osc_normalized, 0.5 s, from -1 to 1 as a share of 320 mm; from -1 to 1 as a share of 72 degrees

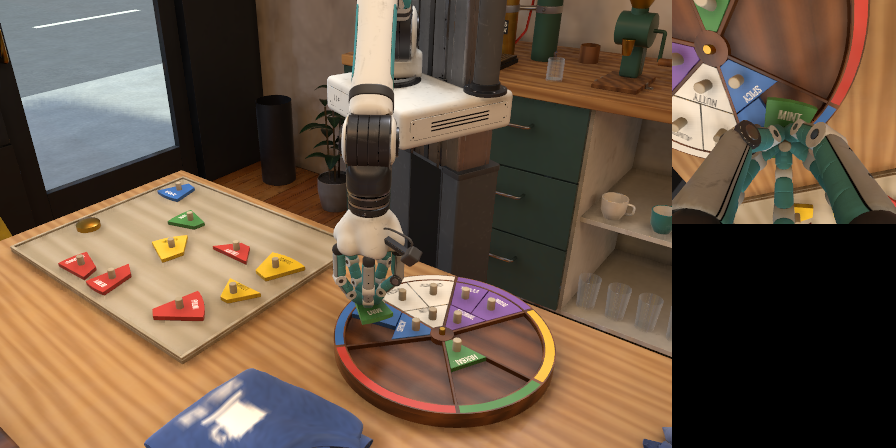R 400 489 85, 0 -1 -100, 67 -75 1, 8, tips 0 -11 146, 11 -3 147, 7 10 146, -7 10 147, -11 -3 146. Base. Camera 803 1179 637, -40 -79 -47, -88 47 -3

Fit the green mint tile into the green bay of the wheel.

[-0.118, 0.407, -0.014, 0.001, 0.002, -0.099, 1.00, 0.000, 0.000, 0.000, 0.000, 0.000, 0.000, 0.000, 0.000, 0.000, 0.000, 0.000, 0.000, 0.000, 0.000, 0.000, 0.000, 0.000, 0.000]
